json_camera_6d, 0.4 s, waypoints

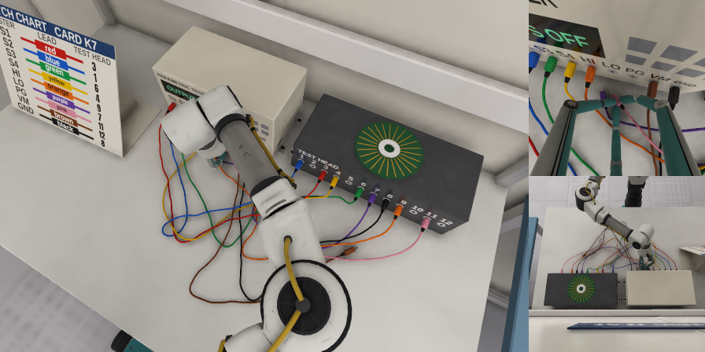R -109 -73 822, 9 5 99, 73 67 -10, 8, tips 0 -9 198, 12 6 199, -9 3 199. Base. Camera 724, 0 -45 -89
{"arm": {"position": [-0.109, -0.073, 0.822], "rotation": [0.676, -0.736, -0.028, 0.731, 0.675, -0.102], "gripper": 0.008, "thumb": [0.000, -0.009, 0.198], "index": [0.012, 0.006, 0.199], "middle": [-0.009, 0.003, 0.199]}, "base": [0.000, 0.000, 0.000]}

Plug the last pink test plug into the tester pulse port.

{"arm": {"position": [-0.110, -0.092, 0.779], "rotation": [0.716, -0.697, -0.046, 0.692, 0.716, -0.086], "gripper": 0.000, "thumb": [0.000, -0.004, 0.197], "index": [0.000, 0.001, 0.195], "middle": [0.002, -0.001, 0.195]}, "base": [0.000, 0.000, 0.000]}
